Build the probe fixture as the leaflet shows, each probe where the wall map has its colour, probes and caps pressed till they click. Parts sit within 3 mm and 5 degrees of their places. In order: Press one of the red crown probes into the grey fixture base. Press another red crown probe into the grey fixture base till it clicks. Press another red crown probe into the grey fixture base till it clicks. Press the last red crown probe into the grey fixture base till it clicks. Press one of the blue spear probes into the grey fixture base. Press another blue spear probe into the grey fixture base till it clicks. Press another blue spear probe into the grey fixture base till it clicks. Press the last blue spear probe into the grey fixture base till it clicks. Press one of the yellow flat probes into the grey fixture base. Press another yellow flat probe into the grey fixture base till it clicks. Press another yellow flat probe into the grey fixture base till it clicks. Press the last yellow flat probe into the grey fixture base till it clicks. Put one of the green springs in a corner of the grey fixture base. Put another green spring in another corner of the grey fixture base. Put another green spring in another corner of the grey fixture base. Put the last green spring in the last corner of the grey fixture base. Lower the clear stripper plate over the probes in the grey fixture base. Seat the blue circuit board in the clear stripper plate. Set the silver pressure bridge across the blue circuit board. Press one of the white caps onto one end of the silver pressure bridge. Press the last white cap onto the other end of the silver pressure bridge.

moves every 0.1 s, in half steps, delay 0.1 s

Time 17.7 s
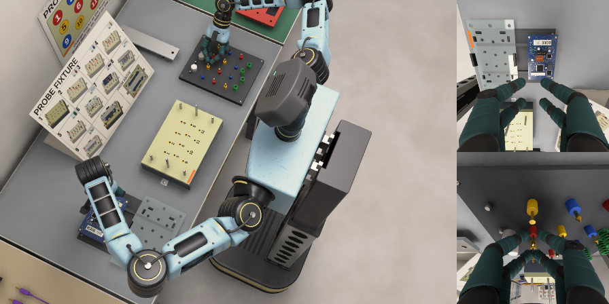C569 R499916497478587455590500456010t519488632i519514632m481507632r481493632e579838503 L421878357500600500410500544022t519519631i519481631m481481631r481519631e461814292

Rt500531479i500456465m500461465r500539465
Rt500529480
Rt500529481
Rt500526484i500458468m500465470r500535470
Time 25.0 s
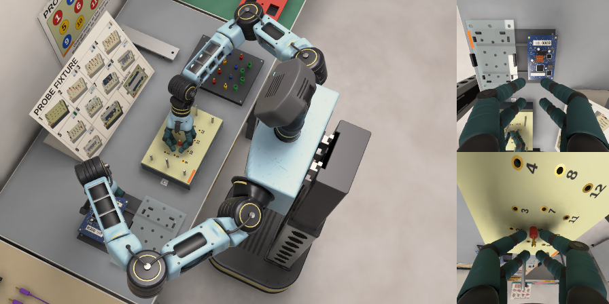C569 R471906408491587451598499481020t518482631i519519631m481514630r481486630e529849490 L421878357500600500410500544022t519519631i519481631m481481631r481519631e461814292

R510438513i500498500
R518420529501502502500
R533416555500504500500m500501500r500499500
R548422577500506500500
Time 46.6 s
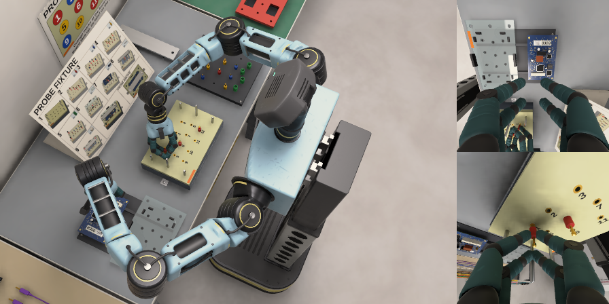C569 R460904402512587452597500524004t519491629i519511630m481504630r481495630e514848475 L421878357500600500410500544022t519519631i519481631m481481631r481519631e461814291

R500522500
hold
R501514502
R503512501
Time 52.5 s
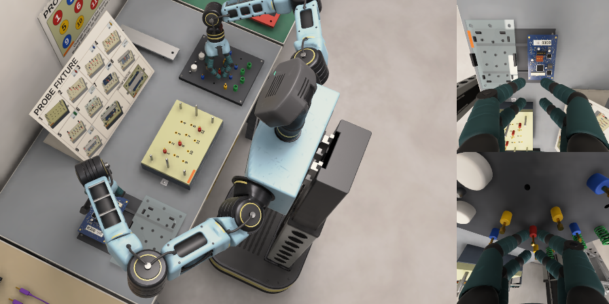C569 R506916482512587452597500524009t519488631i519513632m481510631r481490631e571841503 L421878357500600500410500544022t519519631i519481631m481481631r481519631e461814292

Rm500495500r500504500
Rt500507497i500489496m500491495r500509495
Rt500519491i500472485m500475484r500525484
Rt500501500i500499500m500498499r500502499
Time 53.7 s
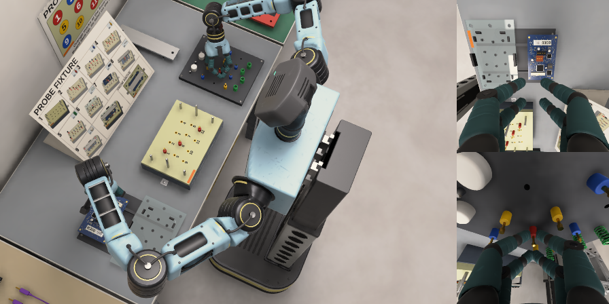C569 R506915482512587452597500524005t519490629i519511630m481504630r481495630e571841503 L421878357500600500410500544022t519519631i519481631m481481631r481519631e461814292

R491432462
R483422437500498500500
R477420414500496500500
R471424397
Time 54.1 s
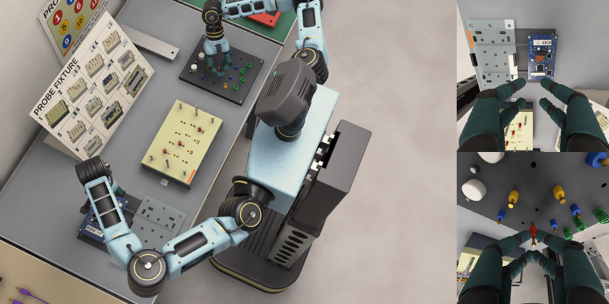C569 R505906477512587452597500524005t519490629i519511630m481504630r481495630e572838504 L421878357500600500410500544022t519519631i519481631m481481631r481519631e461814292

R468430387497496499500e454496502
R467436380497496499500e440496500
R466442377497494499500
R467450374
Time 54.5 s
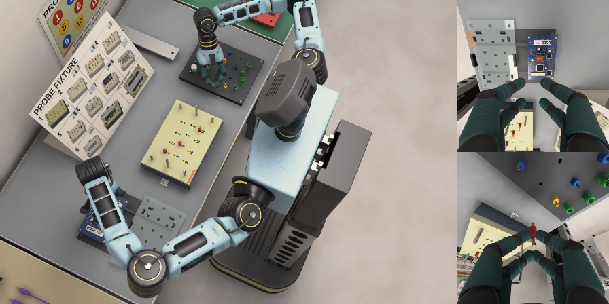C569 R499894460513587452596500527005t519490629i519511630m481504630r481495630e566837504 L421878357500600500410500544022t519519631i519481631m481481631r481519631e461814292

R466458372498496501500
R465466370498496501500
R464478369498496501500
R464498369498496501500
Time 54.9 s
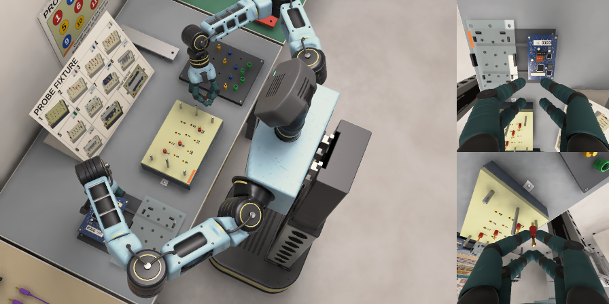C569 R493886439515587453596500530005t519490629i519511630m481504630r481495630e552838502 L421878357500600500410500544022t519519631i519481631m481481631r481519631e461814292

R465522375498496501500
R472546394498496501500
R479566424e442528461
R489570454t499525485i500460467
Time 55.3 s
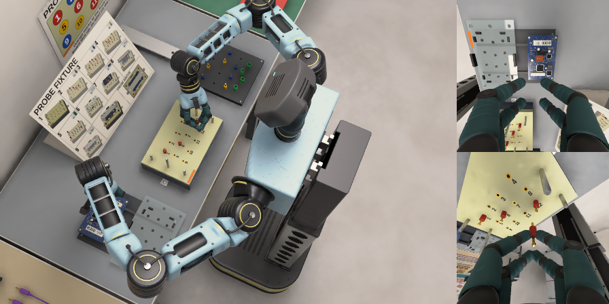C569 R487889418517587453595499532005t519490629i519511630m481504630r481495630e535842495 L421878357500600500410500544022t519519631i519481631m481481631r481519631e461814292

R497562479
R501546493
hold
hold
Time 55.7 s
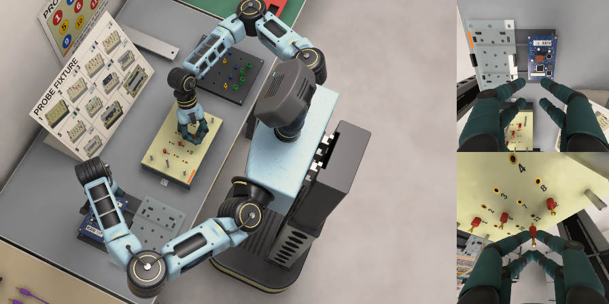C569 R485899412517586453594500533005t518490629i519511630m481504630r481495630e531846491 L421878357500600500410500544022t519519631i519481631m481481631r481519631e461814291

hold
hold
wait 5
R504500503
hold
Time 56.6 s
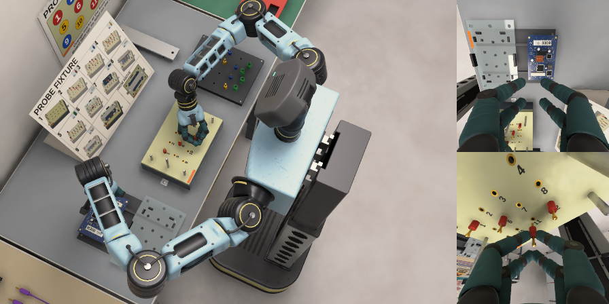C569 R485900412516586453595500533005t518490629i519511630m481504630r481495630e531847491 L421878357500600500410500544022t519519631i519481631m481481631r481519631e461814291

hold
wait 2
R502504504
R503508505
R503510505
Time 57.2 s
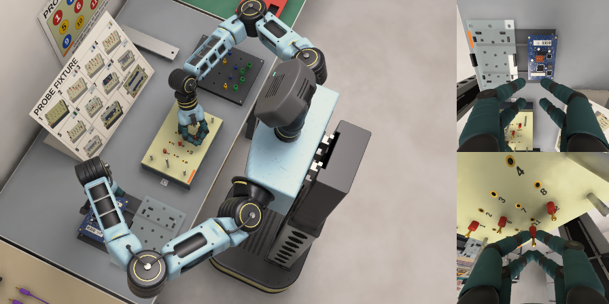C569 R485901412516586453595500533005t518490629i519511630m481504630r481495630e531847492 L421878357500600500410500544022t519519631i519481631m481481631r481519631e461814291

R504510503
R504508498
R505506496
R504506498
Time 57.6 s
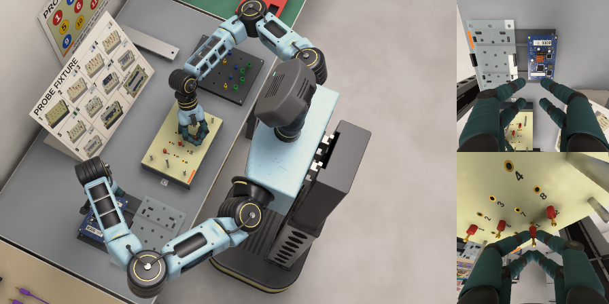C569 R485902413516586452595500533005t518490629i519511630m481504630r481495630e532848492 L421878357500600500410500544022t519519631i519481631m481481631r481519631e461814291

R503506501
hold
hold
hold
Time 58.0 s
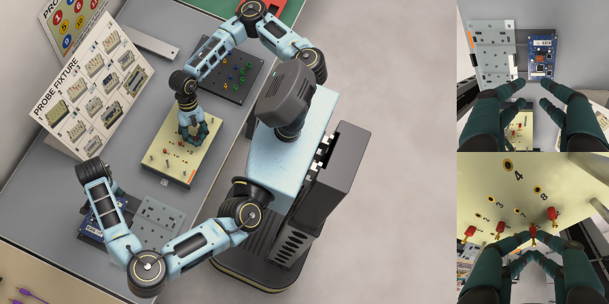C569 R485903412516586453595500533005t518490629i519511630m481504630r481495630e531848491 L421878357500600500410500544022t519519631i519481631m481481631r481519631e461814291

R502508499
R500516500
R500522500
R502522499
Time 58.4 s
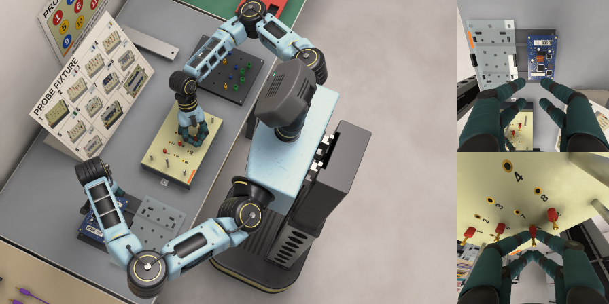C569 R485904412516586453595500533005t518490629i519511630m481504630r481495630e531848491 L421878357500600500410500544022t519519631i519481631m481481631r481519631e461814292

R502518499
hold
hold
hold
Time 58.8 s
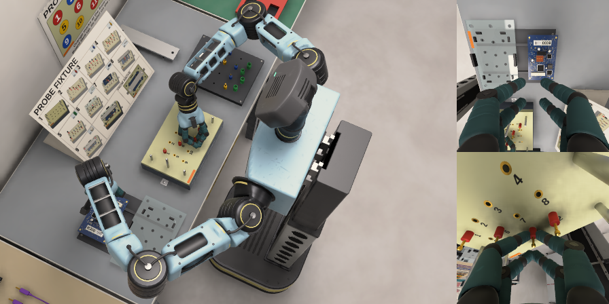C569 R485906412516587453595500533005t518490629i519511630m481504630r481495630e531849491 L421878357500600500410500544022t519519631i519481631m481481631r481519631e461814292

hold
hold
Rt501525486i499460467
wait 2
R503508501t500513494i499476487m500477486r500523486
R503504501t499500500i500501500m500499500r500501500
Rt500498500i500502500m500502500r500498500
R502500499t500496500i500504500m500504500r500496500
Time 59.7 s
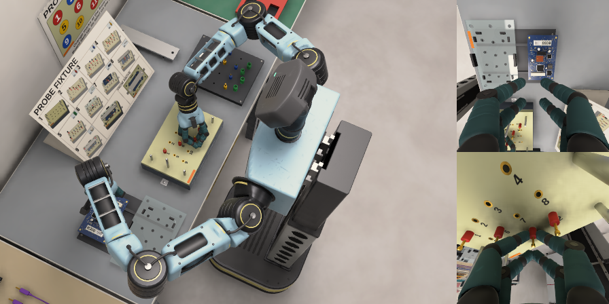C569 R485906412516587453595500533007t518489629i519512630m481506631r481494631e531849491 L421878357500600500410500544022t519519631i519481631m481481631r481519631e461814292

Rt500496500i500504500m500504499r500496499
R502492499t500497500
R503480501t500499500i500502500m500507500r500493500
R504462503t500500501m500507501r500493501
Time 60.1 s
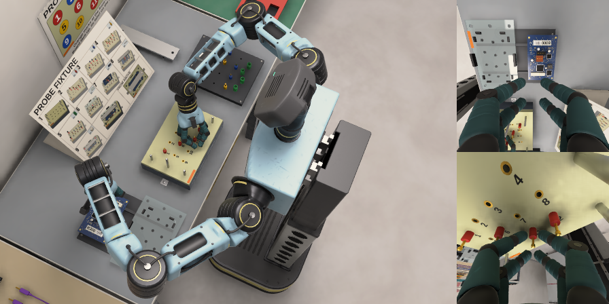C569 R485906412516587453595500533016t518484630i519516630m481510630r481490630e531849491 L421878357500600500410500544022t519519631i519481631m481481631r481519631e461814291

R503436512500502500500t501499501i500501501m500507501
R505416524500504500500r500496500
R506410550500510500500t501498501
R510418577500514500500
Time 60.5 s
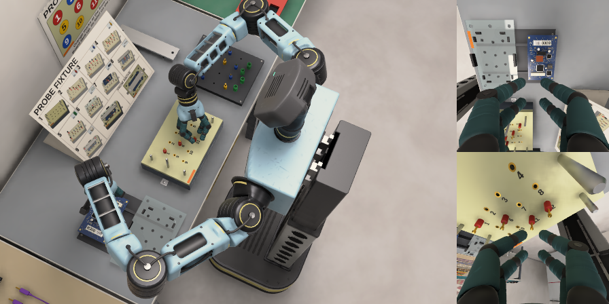C569 R485895415515587452595500531017t519484630i519517631m481517631r481484631e532845493 L421878357500600500410500544022t519519631i519481631m481481631r481519631e461814291

R512440605500518500500r500499500
R514466622499522498500
R514492631499524498500
R513514634499526498500
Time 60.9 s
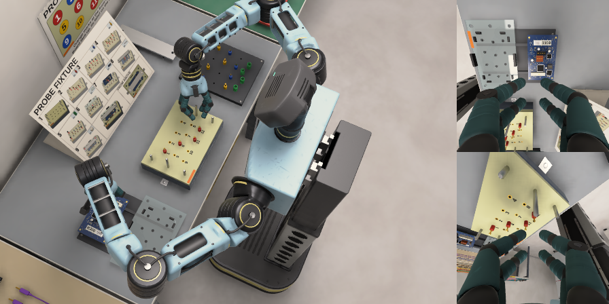C569 R487886432510587451598501520019t519483631i519517631m481517631r481483631e544840500 L421878357500600500410500544022t519519631i519481631m481481631r481519631e461814291

R514530631500526500500
R514544628502524499500
R513554625502524499500
R512564618502522499500
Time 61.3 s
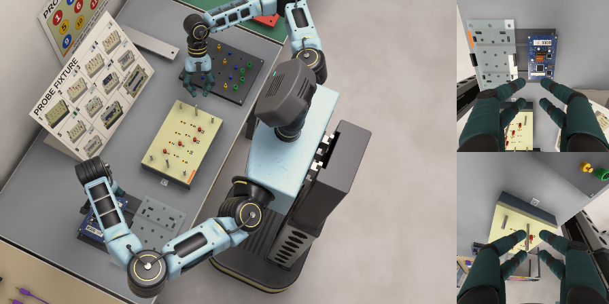C569 R488891453502586449600500505019t519483631i519517631m481517631r481483631e559839503 L421878357500600500410500544022t519519631i519481631m481481631r481519631e461814291

R512574609502520499500
R511582599503518501500
R510586577503516501500
R509582556503512501500e499510498
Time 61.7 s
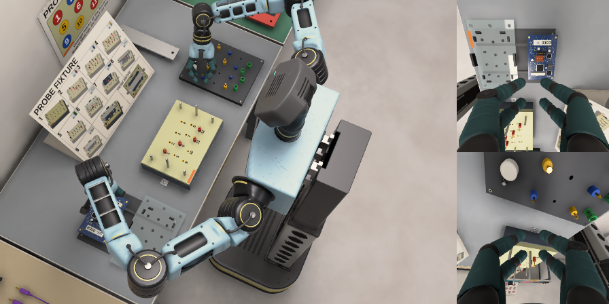C569 R489903471497586449600500494019t519483631i519517631m481517631r481483631e566840504 L421878357500600500410500544022t519519631i519481631m481481631r481519631e461814291

R506570531e492512497
R502552514
R502532504
hold
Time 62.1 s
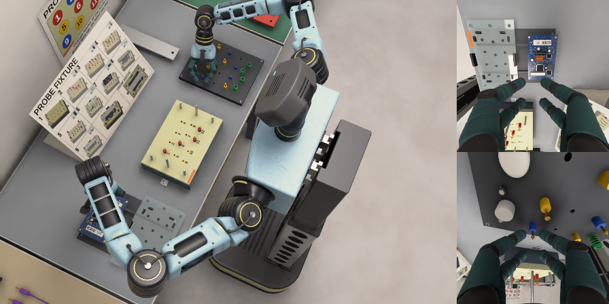C569 R490914477495586450600500490019t519483631i519517631m481517631r481483631e566842503 L421878357500600500410500544022t519519631i519481631m481481631r481519631e461814292

hold
hold
hold
R502500499
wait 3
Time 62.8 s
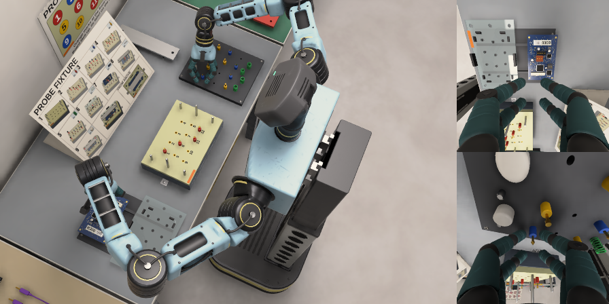C569 R490916477495587450599500490019t519483631i519517631m481517631r481483631e566843503 L421878357500600500410500544022t519519631i519481631m481481631r481519631e461814292

hold
R501498497
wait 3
Rt500505500i500495500m500495500r500504500
hold
Rt500505500i500495500m500495500r500504500
Rt500505500i500495500m500494500r500504500
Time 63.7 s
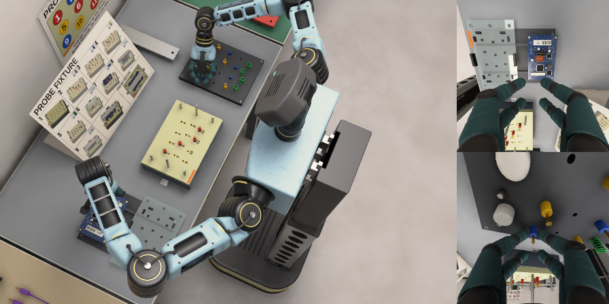C569 R490916477495587450599500490011t519487631i519514631m481514631r481485631e565843503 L421878357500600500410500544022t519519631i519481631m481481631r481519631e461814292

Rt500501500i500499500m500495500r500504500
Rm500495500r500504501
Rm500494499r500504500
Rm500495500r500505500
